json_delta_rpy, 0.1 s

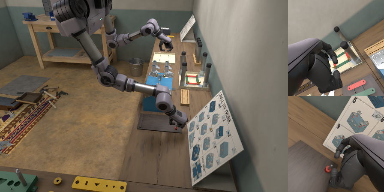R 568 -198 848, -6 16 -99, 99 10 -4, 15, tips 16 25 108, 23 67 109, 5 44 74, -11 40 66, -27 38 59. L 461 359 1082, 5 0 -100, -100 -8 -5, 7, tips 15 -31 108, 22 -62 109, 5 -43 74, -11 -40 66, -27 -38 59. Base. Camera 492 -1092 1623, -11 83 -55, 99 14 0

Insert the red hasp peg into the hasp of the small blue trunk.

{"right": {"position": {"x": -2.0, "y": 1.5, "z": -6.0}, "grip": 0.15}, "left": {"grip": 0.08}}
